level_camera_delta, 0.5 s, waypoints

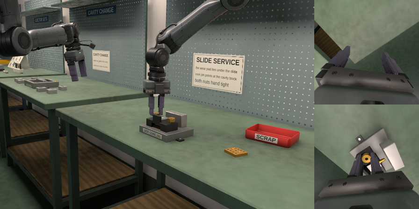R 2 256 1089, 0 100 0, 96 0 27, 25. L -360 157 1358, 15 99 8, -14 10 -99, 94. Base. Camera 336, 0 20 98, 100 -2 0

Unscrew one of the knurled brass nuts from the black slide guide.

R501500501500364500475 L500500500 B500500500
